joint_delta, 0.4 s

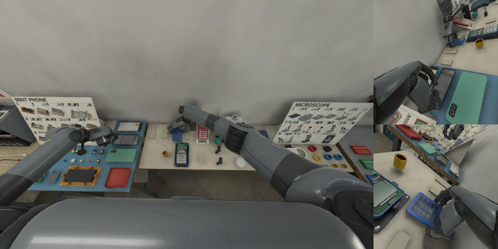R joints 54 3 -65 35 96 -47 -71, 564 74 17, -1 2 -100, 0 100 2, 61, tips 16 8 124, 27 86 125, 6 86 124, -13 40 64. L joints -24 65 0 112 79 -44 -32, 424 418 140, 1 -1 -100, -82 57 -1, 2, tips 18 -33 108, 25 -60 109, 6 -44 75, -13 -40 67. Torso joints 775. Base. Camera 121 1 758, 56 1 -83, 2 -100 0

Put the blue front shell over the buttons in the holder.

R495530487559486504541485t502519499i499489500m500490499r500500496 L500500500500500500500501t500500500i500500500m500500499r500500500 B500500500
